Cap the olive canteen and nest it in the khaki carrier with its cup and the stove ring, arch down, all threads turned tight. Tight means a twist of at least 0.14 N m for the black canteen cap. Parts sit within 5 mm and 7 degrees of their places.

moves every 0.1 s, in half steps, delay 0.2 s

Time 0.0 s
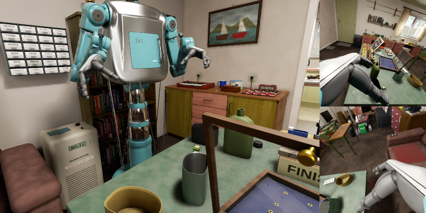C515 R449519396562562452422542454096t515488623i521606624m504606625e393514476 L539504464460560430412494546096t515512623i521394624m504394625e527516569

hold
B500503497
B502510489
B504519477
B506529465
B508538455
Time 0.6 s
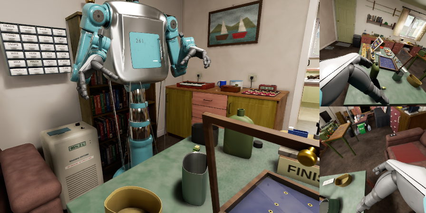C515 R447519400560562449420543457096t515488623i521606624m504606625e395514480 L540504463457560432414494550096t515512623i521394624m504394625e532516569

B511546446
B513553438
B514558431
B515561426
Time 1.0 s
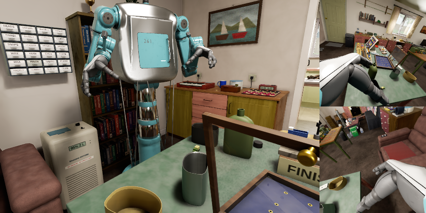C515 R445519411552562441415543469096t515488623i521606624m504606625e406514500 L546504460447560439422494562096t515512623i521394624m504394625e555516566

B516564423
B517565422
B517565423
B516563424
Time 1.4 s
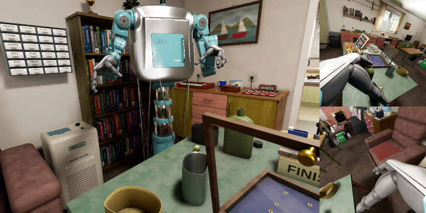C515 R446519431535562430410543492096t515488623i521606624m504606625e427514524 L556504452433559455441494580096t515512623i521394624m504394625e588516554

B515560428
B514555433
B512550441
B510543449
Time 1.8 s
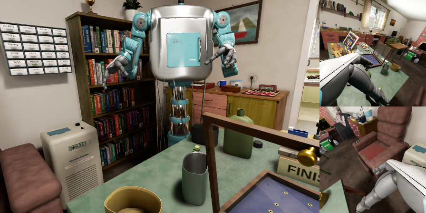C515 R450519447519562424410542512096t515488623i521606624m504606625e452514542 L562504444425559470459494591096t515512623i521394624m504394625e616516536

B508535458
B506526469
B503516480
B501507492
